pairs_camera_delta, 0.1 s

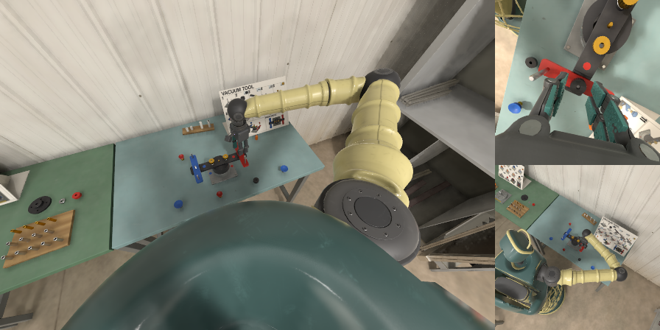R -37 -88 838, 0 55 84, -54 -70 46, 44. Base. Head -33 57. Camera 803, 0 -55 -84

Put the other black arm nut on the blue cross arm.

position x=+7 y=-14 z=-41 rotation rx=+0.0 ry=-7.4 rz=-11.3 | base forward=+0 left=+0 turn_left=+0.0 | head pan=+0.1 tilt=+0.0
